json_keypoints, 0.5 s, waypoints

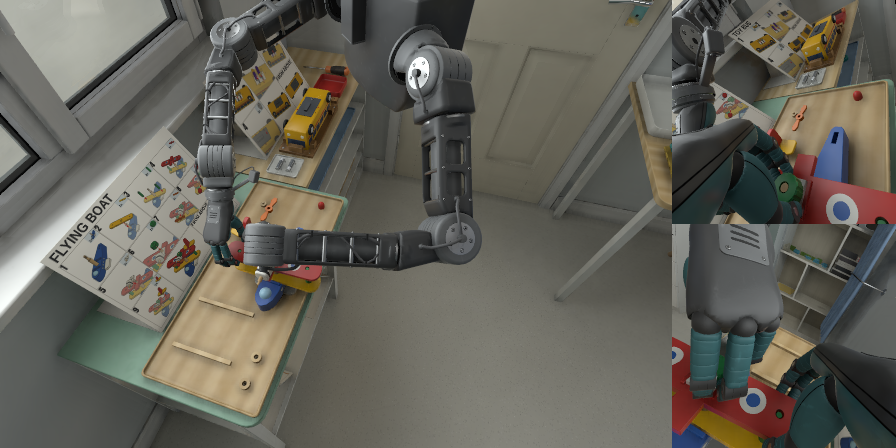R 534 234 107, -14 13 -98, 67 74 1, 47, tips 15 14 124, 24 76 125, 6 76 126, -10 43 56. L 465 294 128, 0 0 -100, -3 100 0, 28, tips 16 -26 124, 24 -69 125, 6 -69 125, -10 -40 62. Base. Camera 500 781 867, -23 -55 -81, -91 42 -3
{"right": {"points": [550.5, 218.1, 224.5, 511.4, 209.0, 106.6, 556.4, 259.0, 107.0], "thumb": [15.2, 14.1, 124.4], "index": [24.1, 76.4, 125.4], "middle": [6.4, 76.4, 125.7], "ring": [-9.8, 42.7, 55.8]}, "left": {"points": [465.5, 294.1, 248.1, 464.7, 318.6, 128.1, 466.0, 270.2, 128.0], "thumb": [16.3, -26.1, 124.0], "index": [23.7, -69.5, 124.8], "middle": [6.2, -69.4, 125.1], "ring": [-10.0, -40.4, 61.9]}, "base": [0.0, 0.0, 0.000]}

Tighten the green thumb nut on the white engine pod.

{"right": {"points": [550.0, 218.3, 224.7, 515.6, 214.8, 106.8, 550.7, 253.8, 107.1], "thumb": [17.1, 29.1, 122.4], "index": [23.3, 68.9, 124.4], "middle": [6.1, 68.9, 124.0], "ring": [-9.8, 42.7, 55.7]}, "left": {"points": [463.9, 293.1, 247.7, 443.0, 309.7, 127.9, 484.2, 278.1, 127.6], "thumb": [16.0, -24.0, 123.9], "index": [23.4, -70.1, 124.8], "middle": [6.9, -72.1, 124.9], "ring": [-10.0, -40.4, 62.8]}, "base": [0.0, 0.1, -0.001]}
